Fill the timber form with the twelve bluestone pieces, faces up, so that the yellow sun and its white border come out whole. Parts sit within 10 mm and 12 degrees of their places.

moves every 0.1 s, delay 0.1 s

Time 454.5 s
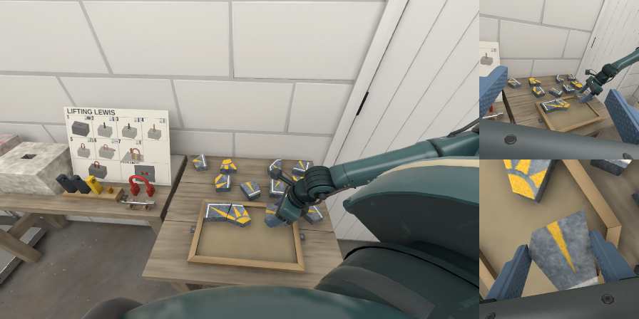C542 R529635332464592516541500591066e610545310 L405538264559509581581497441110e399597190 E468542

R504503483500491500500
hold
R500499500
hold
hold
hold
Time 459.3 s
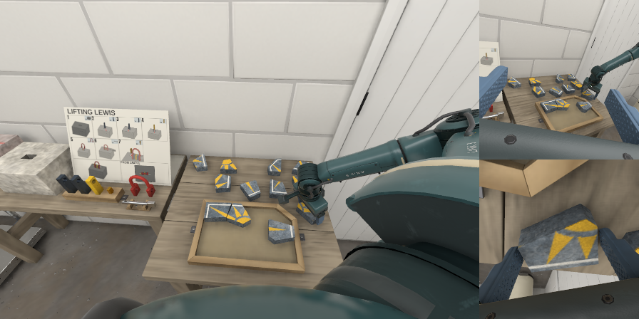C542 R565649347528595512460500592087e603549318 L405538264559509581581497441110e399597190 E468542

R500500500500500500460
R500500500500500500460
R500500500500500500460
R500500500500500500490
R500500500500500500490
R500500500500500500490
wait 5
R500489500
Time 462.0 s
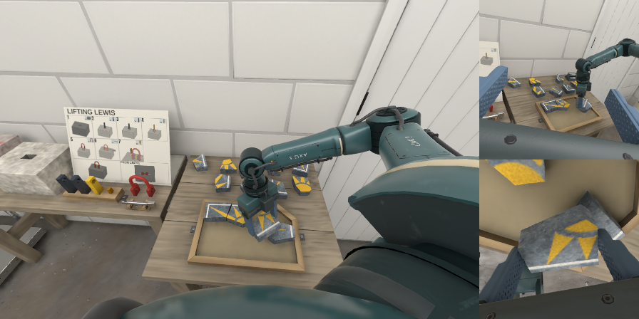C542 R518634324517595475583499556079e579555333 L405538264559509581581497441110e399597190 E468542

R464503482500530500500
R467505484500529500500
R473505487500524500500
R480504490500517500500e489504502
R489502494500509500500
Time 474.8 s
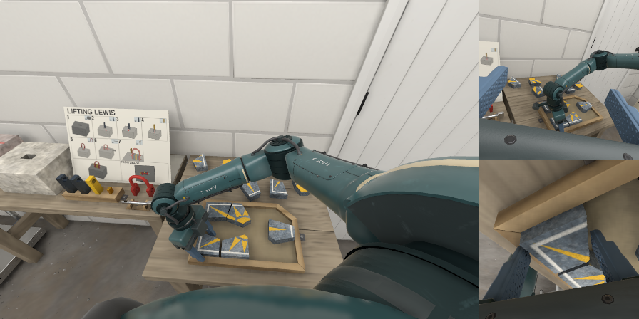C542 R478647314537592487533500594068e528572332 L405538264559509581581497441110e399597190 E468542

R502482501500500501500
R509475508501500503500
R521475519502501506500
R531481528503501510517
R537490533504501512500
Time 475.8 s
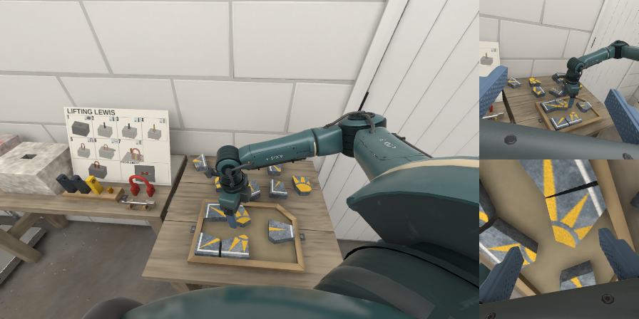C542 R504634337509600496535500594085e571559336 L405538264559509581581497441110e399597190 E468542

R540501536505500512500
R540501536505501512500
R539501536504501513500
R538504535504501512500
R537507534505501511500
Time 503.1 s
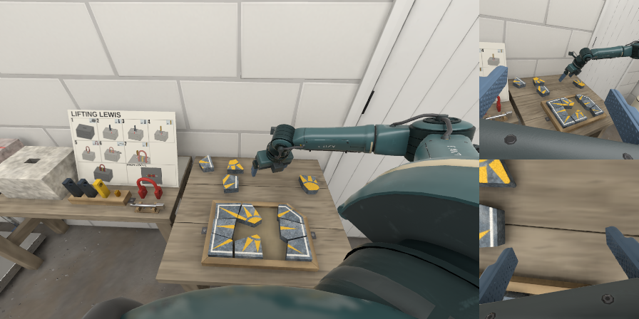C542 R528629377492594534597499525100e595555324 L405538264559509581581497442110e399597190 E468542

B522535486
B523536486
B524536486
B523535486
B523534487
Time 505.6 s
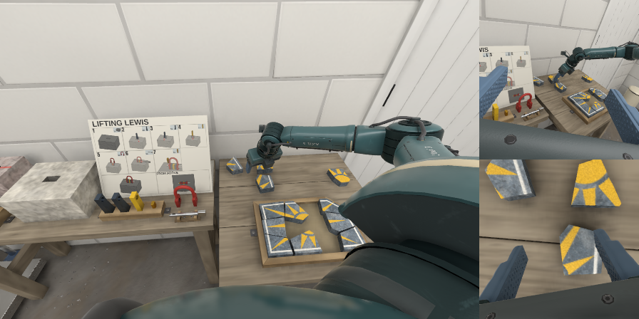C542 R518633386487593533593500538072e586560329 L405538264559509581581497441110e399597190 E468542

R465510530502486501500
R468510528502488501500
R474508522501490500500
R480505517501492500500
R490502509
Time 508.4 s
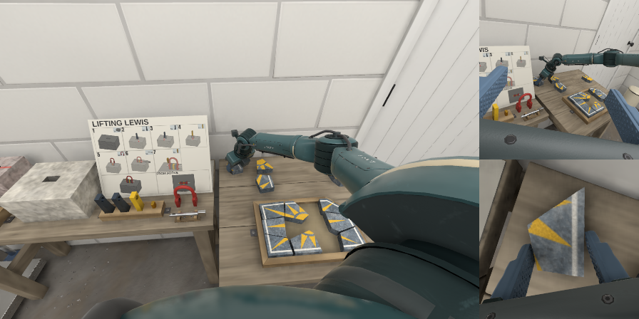C542 R497650404478592532580498560055e556572334 L405538264559509581581497441110e399597190 E468542

R500500500500500500490
R500500500500500500490
R500500500500500500490
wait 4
R500489500
R502478499500499500500
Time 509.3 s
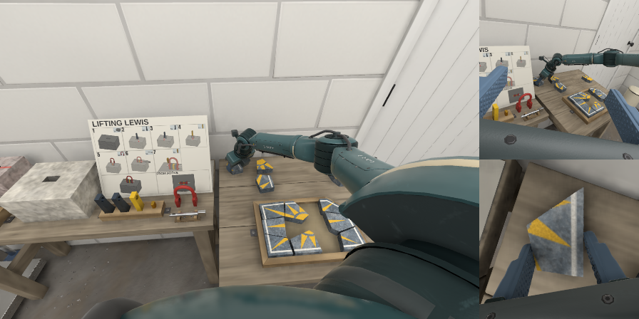C542 R497650404478592532580498560054e556572334 L405538264559509581581497441110e399597190 E468542

R508469494500496500500
R517467487500492500500
R527474479500487500500
R535484472499482500500
R539494469499480500500
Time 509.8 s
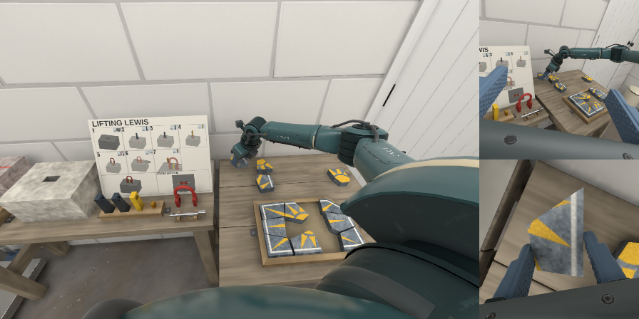C542 R504636398475592529572498569054e571565334 L405538264559509581581497441110e400597190 E468542

R541498469500480501500e545483482
R541500468500480501500
R541500467499480500500
R541500467499480500500
R541500468500480500500
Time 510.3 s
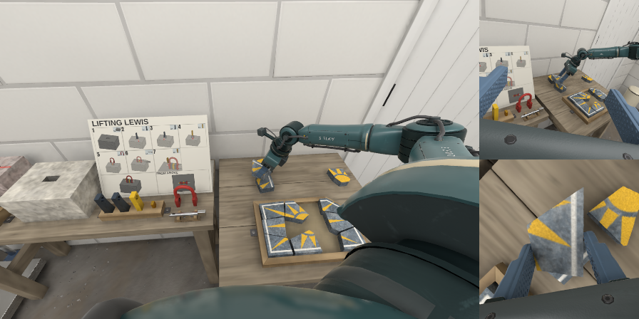C542 R526634381466592517542499591054e595556323 L405538264559509581581497441110e399597190 E468542

R541500469500480500500
R541500468500479500500
R541500468500479500500
R541501468500480500500
R539503470500481500500
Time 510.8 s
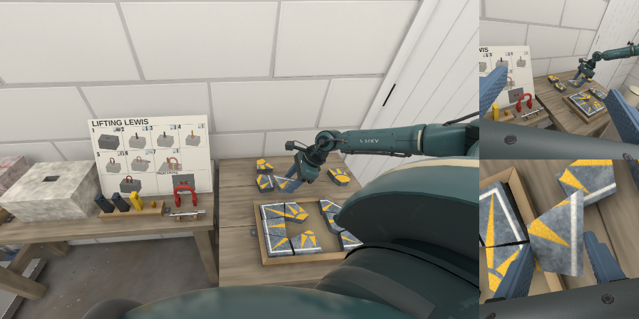C542 R548634364462592503504499600054e609545311 L405538264559509581581497441110e399597190 E468542

R536505472500482500500
R529505477500485500500
R522505483499489499500
R512503491500494499500
R504501497500498500500
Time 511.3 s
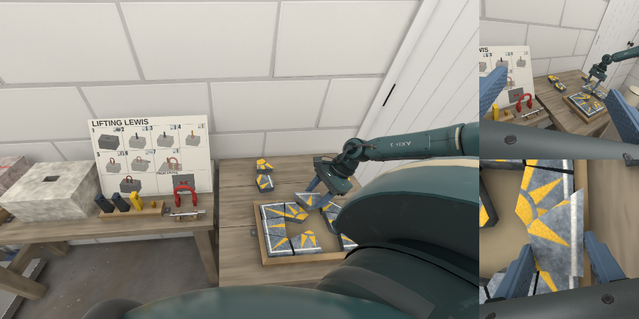C542 R566636350463592491475499597054e614538304 L405538264559509581581497441110e399597190 E468542

hold
R500499500
hold
R500500500
R499502500500500501500
R499504500
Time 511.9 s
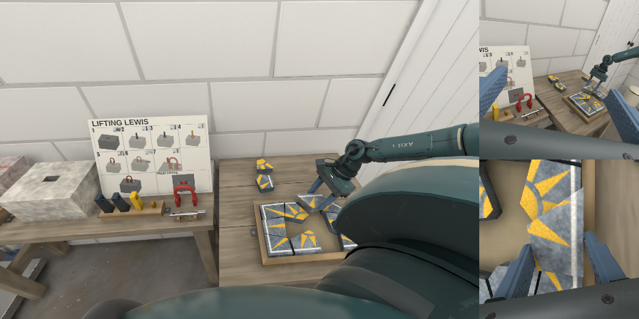C542 R567637349463592491473499596054e614537304 L405538264559509581581497441110e399597190 E468542

R500504500
R500505500
R500505500
hold
R500500500
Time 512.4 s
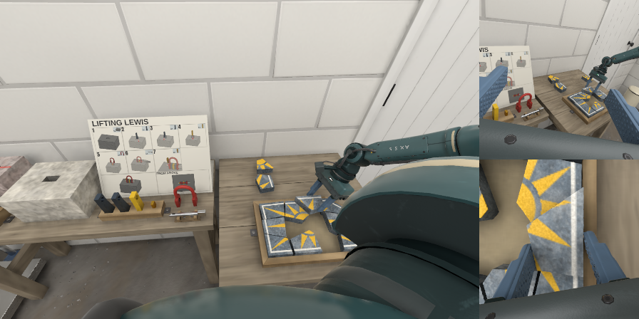C542 R566640349463592490473499596054e613539305 L405538264559509581581497441110e399597190 E468542

hold
hold
R500506500
R500512500
R500512501
R500509502500499500500
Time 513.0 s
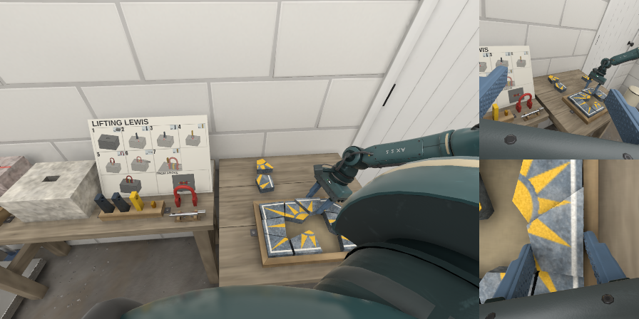C542 R566643349463592490473499596054e613541306 L405538264559509581581497441110e399597190 E468542

R500505502
R500502501
hold
R500500500
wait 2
R500500500500500500510
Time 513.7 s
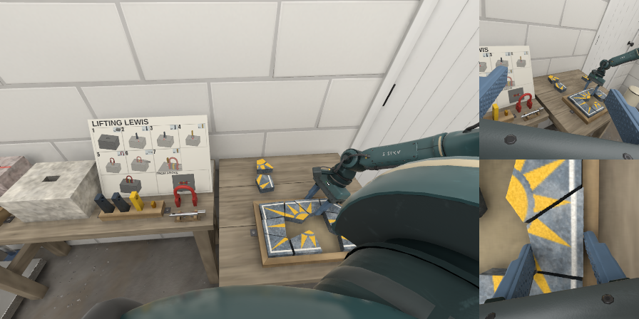C542 R566646350462592490472499596054e612543308 L405538264559509581581497441110e399597190 E468542

R500500500500500500509
hold
hold
R500494501
R499483502500499499500
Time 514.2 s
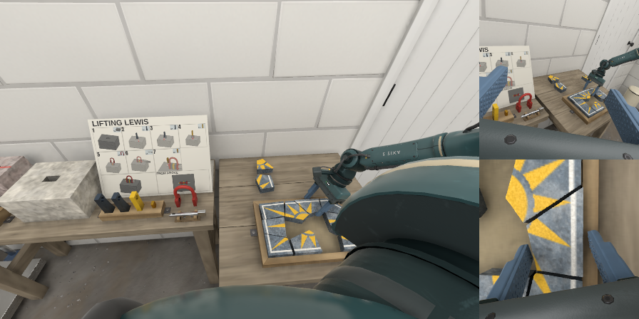C542 R566646350462592490472499596063e612543308 L405538264559509581581497441110e399597190 E468542

R493475509501493498500
R483475522502484496500
R475481533503476493524
R472490539504472492500
R470496542506470492500e464527536
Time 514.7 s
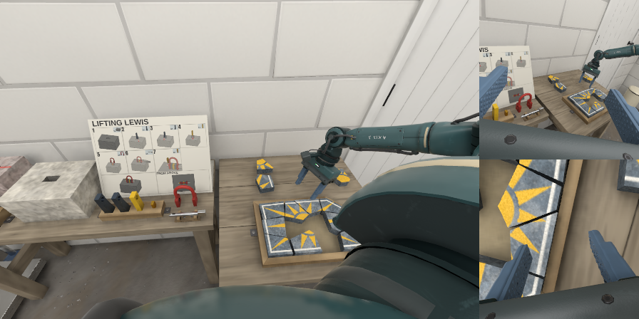C542 R558634361473595485447499585070e609545311 L405538264559509581581497441110e399597190 E468542

R468499543507469492500e458524535
R467499545508469493500e453520534
R468502544508468494500
R469504543509469495500
R469509541510470496500
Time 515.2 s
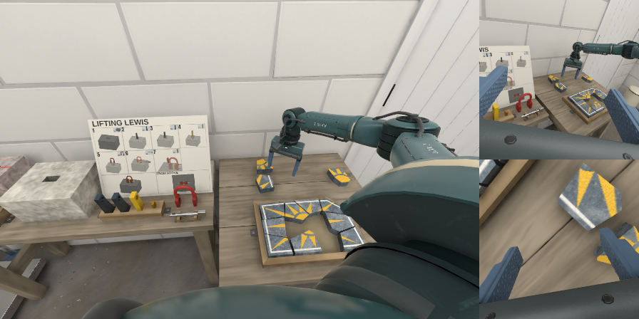C542 R541634385494599488409500541087e586558329 L405538264559509581581497442110e399597190 E468542

R473513537509474498500
R480514529507479499500
R488511518505487499500
R495506508503494500500
hold
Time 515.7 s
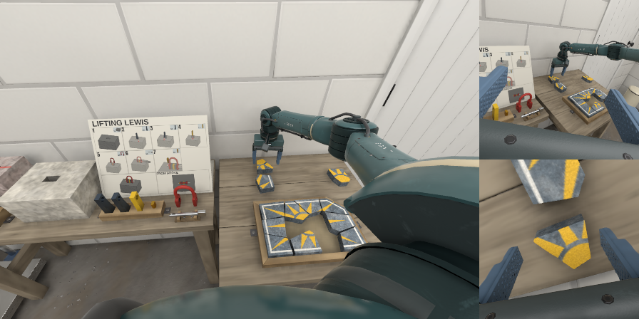C542 R530640400500600499400500504087e563563337 L405538264559509581581497442110e400597190 E468542

hold
hold
R501508499498501500500
R501514498497502500500
R500516498
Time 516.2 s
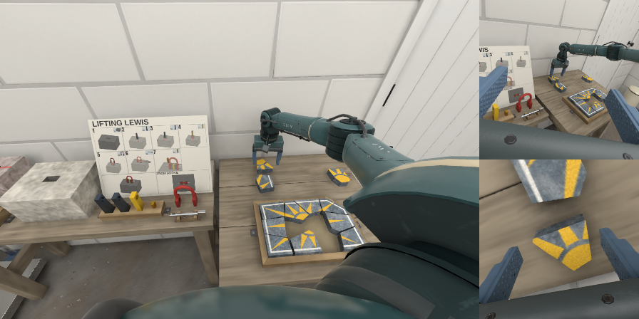C542 R530642400500600498400500504087e562564337 L405538264559509581581497441110e399597190 E468542

R500514499500500500491
R500511500500500500500
R500508500
hold
R501501500
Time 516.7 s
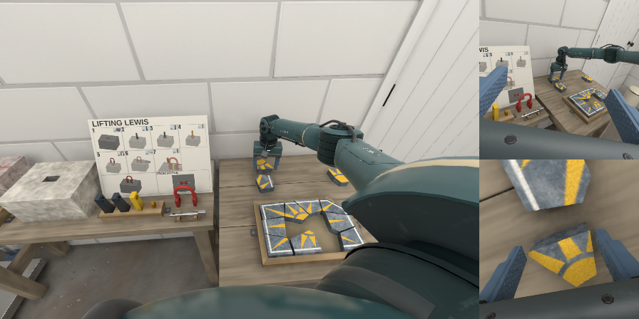C542 R530648399500600497400500505078e558567336 L405538264559509581581497441110e399597190 E468542

R501500500500500500460
R500500500500500500460
R500500500500500500460
R500500500500500500490
R500500500500500500490
R500500500500500500490
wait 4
R500489500
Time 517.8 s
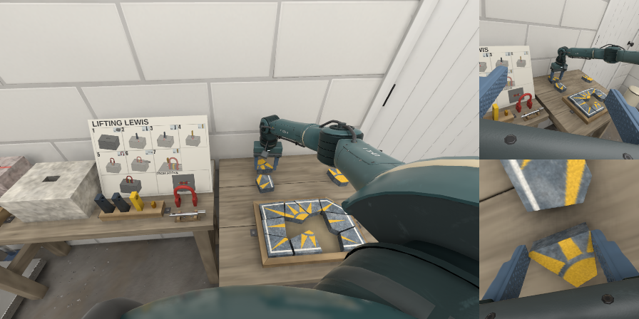C542 R530648399500600497400500505070e558567336 L405538264559509581581497441110e399597190 E468542

R500477498500501500500
R502468489500509500500
R504467476500517500500
R506475464500525501500
R507486457500530501500
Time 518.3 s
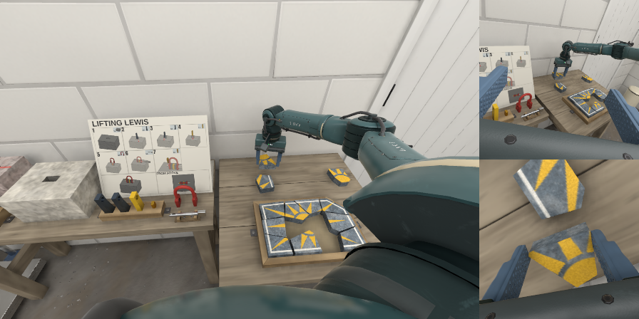C542 R531635392500600498402500522070e570561335 L405538264559509581581497441110e399597190 E468542

R507494453500533500500
R506498453500533500500
R507500453500533500500
R507500453500533500500
R507500453500533500500
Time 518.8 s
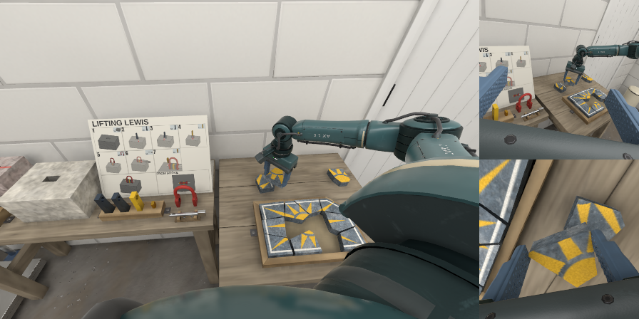C542 R535633367499600499433500574070e592556326 L405538264559509581581497441110e399597190 E468542

R507500454500533500500
R507500454500533499500
R507501455500533499500
R507503456500532500500
R507504459500530500500
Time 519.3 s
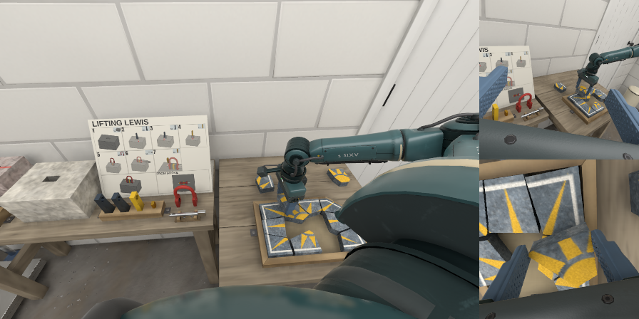C542 R539633342500600501489499599070e603551317 L405538264559509581581497441110e399597190 E468542

R505504466499524499500
R503504475499518499500
R502503486500511500500
hold
hold
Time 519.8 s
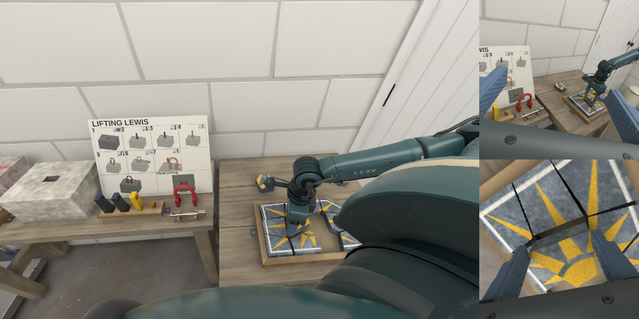C542 R541635328500600501523499597070e607549313 L405538264559509581581497441110e399597190 E468542

hold
hold
R500501501500499499500
R500503501
R500506501
R500509500
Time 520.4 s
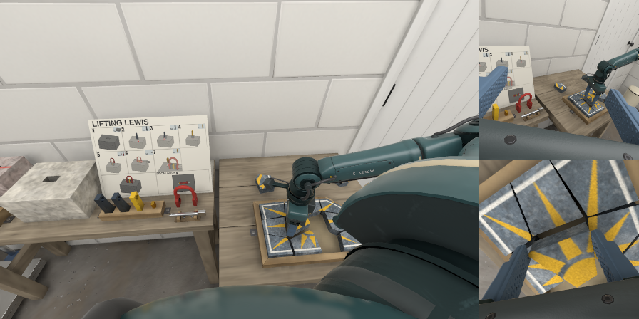C542 R541636329501600501522499597070e607549313 L405538264559509581581497441110e399597190 E468542

R500512500
R500514500
R500511500
R500506501500501500500
R499503501
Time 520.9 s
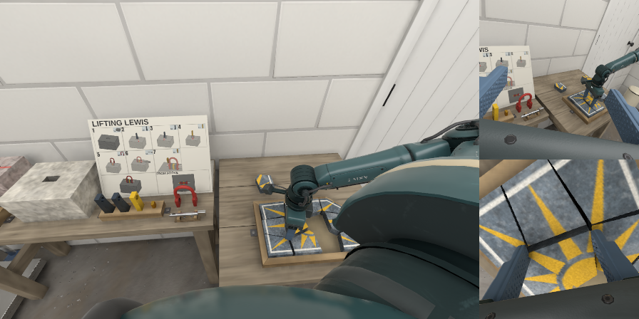C542 R541643329501600500523499597070e605552315 L405538264559509581581497441110e399597190 E468542

R499502501
hold
hold
R500500500500500500510
R500500500500500500508
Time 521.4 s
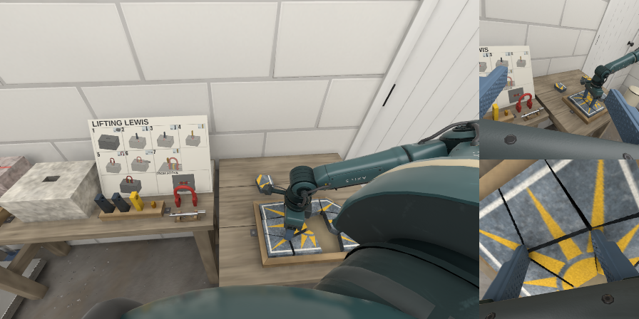C542 R541644329501600500523500597070e605553315 L405538264559509581581497441110e399597190 E468542

hold
hold
R500498500
R500488501500501500500
R499477505500504501500
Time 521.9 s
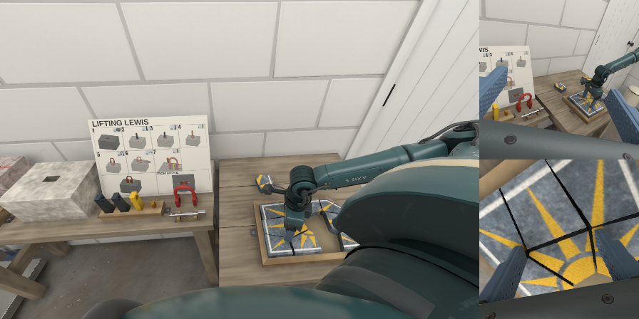C542 R541643329501600500523500597078e605553315 L405538264559509581581497441110e399597190 E468542

R495475519501513504500
R491478536503522507500
R489486546505529508500
R488493549506532509500
R487499549507532509500
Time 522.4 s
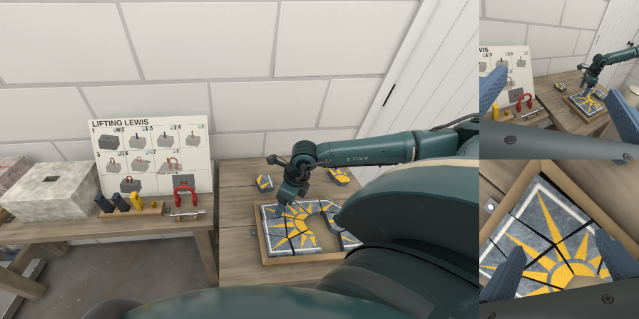C542 R537632346491599508557499582078e606549314 L405538264559509581581497441110e399597190 E468542

R487502550508532507500e486509513
R487509549509531506500
R488514546509529505500
R490516537508524503500
R493514527506517502500
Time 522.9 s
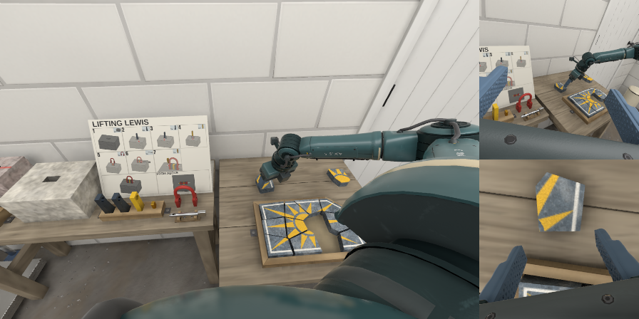C542 R530636372489595528593499537078e598556321 L405538264559509581581497441110e400597190 E468542

R496509514504509501500
R499503504502503500500
hold
hold
R500508503
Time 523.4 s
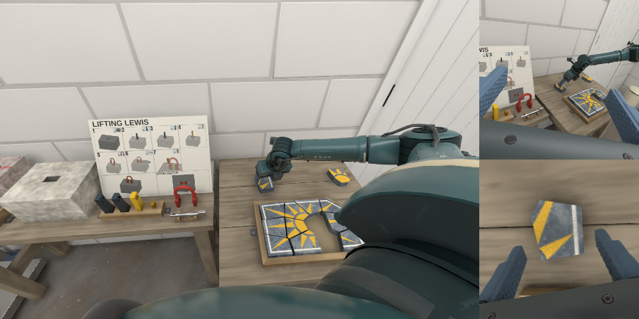C542 R529639377492594534597499526078e593560323 L405538264559509581581497441110e400597190 E468542

R499516506
R499519504
R500518501500499500493
R500514500
R500510500
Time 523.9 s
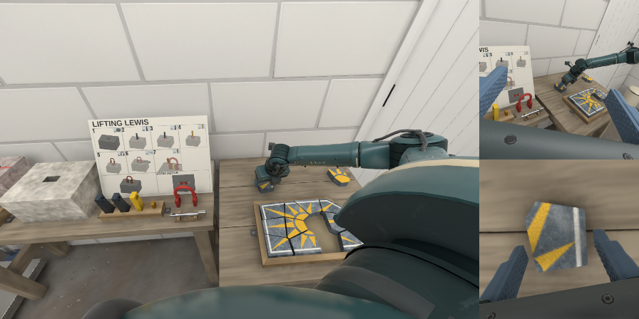C542 R529648379492594534596499527071e591564324 L405538264559509581581497441110e400597190 E468542

R500506500
hold
hold
R500499500500500500460
R500499500500500500460
R500500500500500500460
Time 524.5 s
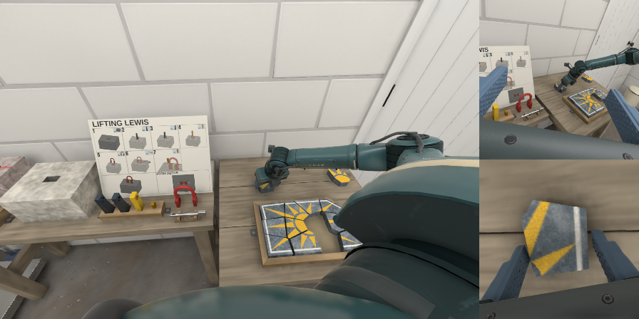C542 R529650379492594534596499527068e590565324 L405538264559509581581497441110e400597190 E468542

R500500500500500500490
R500500500500500500490
R500500500501500500490
hold
R500500500500500500500
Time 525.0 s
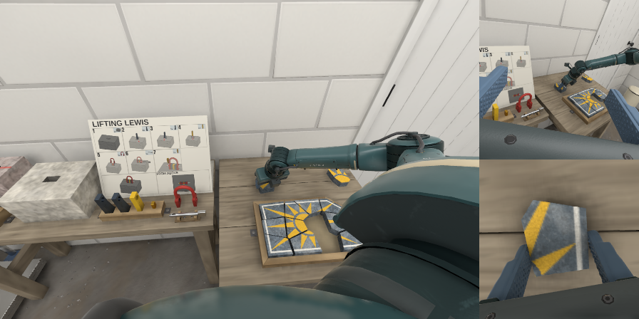C542 R529650379492594534596499527062e590565324 L405538264559509581581497441110e400597190 E468542

hold
hold
hold
R500489500
R501478499500501500500
R506469493501507500500
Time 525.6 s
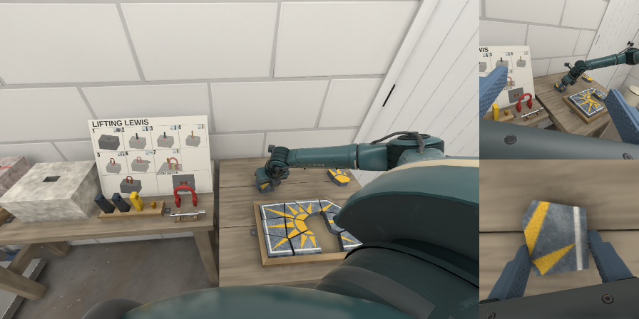C542 R529648378492594533596499527062e590564324 L405538264559509581581497441110e400597190 E468542

R512467482500514500500
R518474472500522500500
R524484465500528500500
R526493461500530500500
R527498460500531500500
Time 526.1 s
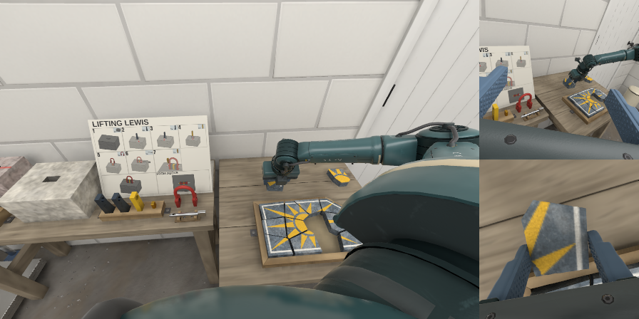C542 R536635367503594535600499495062e599557320 L405538264559509581581497441110e400597190 E468542

R527500460500531500500
R527500460499531499500
R527500459499531499500
R527500459500532500500
R527501460500532500500
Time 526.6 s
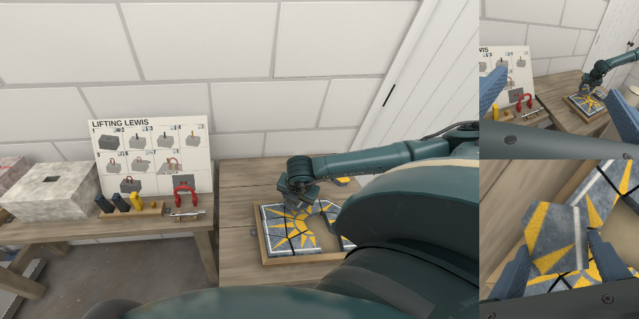C542 R551634345522594527581498441062e606552314 L405538264559509581581497441110e400597190 E468542

R527502460499531499500
R526503462499529499500
R523505464499528500500
R519506471500523500500
R514505478500517499500
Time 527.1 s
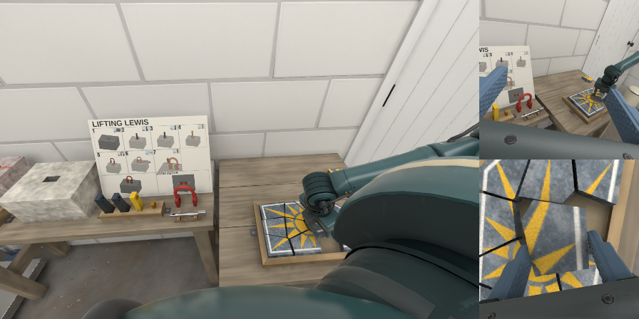C542 R565636324533594511537498407062e610546309 L405538264559509581581497441110e400597190 E468542

R507502488500509500500
hold
hold
hold
R500499500500500499500
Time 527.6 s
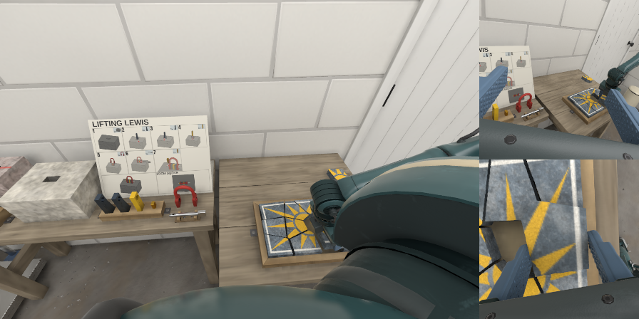C542 R569637318534594506521498402062e611544308 L405538264559509581581497441110e400597190 E468542

R500500500
R500501501
R500502501500500500500
R500504500
R500505500
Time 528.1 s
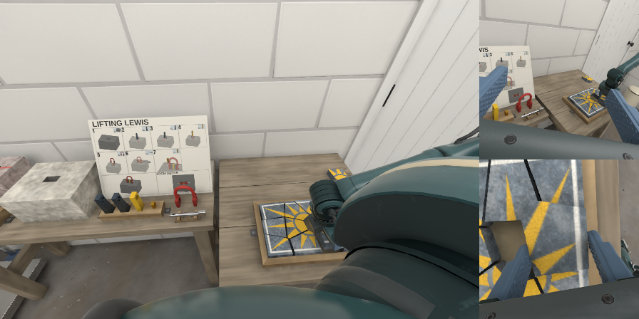C542 R569638319535594506521498402062e611544308 L405538264559509581581497441110e400597190 E468542

R500505500
R499505500
R499503500
hold
hold
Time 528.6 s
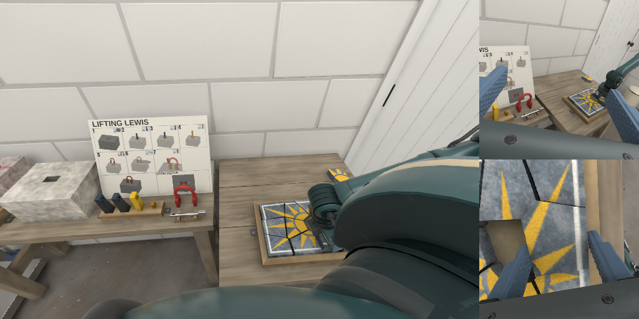C542 R569641318535594506521498402062e610546309 L405538264559509581581497441110e400597190 E468542

R500505499501500500500
R500511499
R500512498
R500509497
R500505498
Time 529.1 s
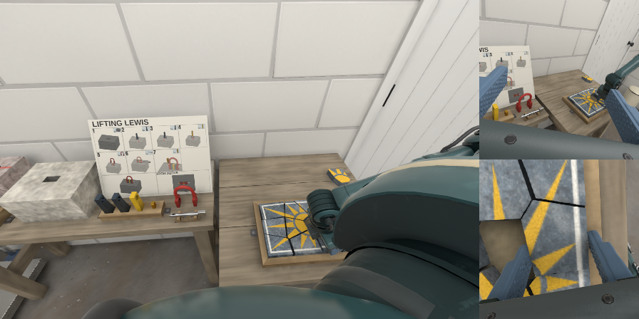C542 R569645318535594506521499402062e610549310 L405538264559509581581497441110e400597190 E468542

R500502499
hold
hold
R500501499500500500510
R500501499500500500509
hold
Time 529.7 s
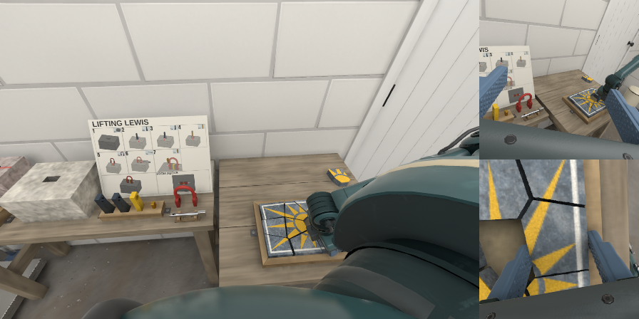C542 R569646318535594507521499402064e609550310 L405538264559509581581497441110e400597190 E468542

hold
R500498500
R500488501500499500500
R502479504500497501500
R509475515499491502500
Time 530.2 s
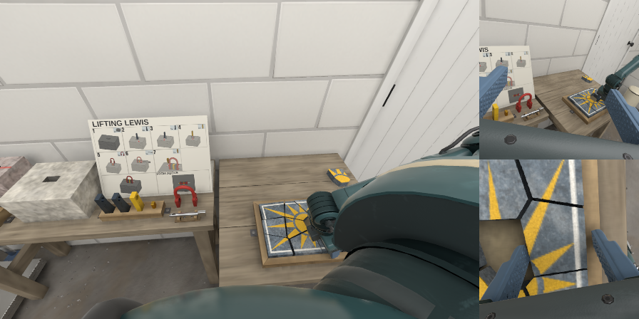C542 R569645318535594507522499402071e610549309 L405538264559509581581497441110e400597190 E468542

R516477528498483504504e513466483
R521485538498477505500e512467480
R524493543498475506500
R525497545496473506500
R525499545496472505500
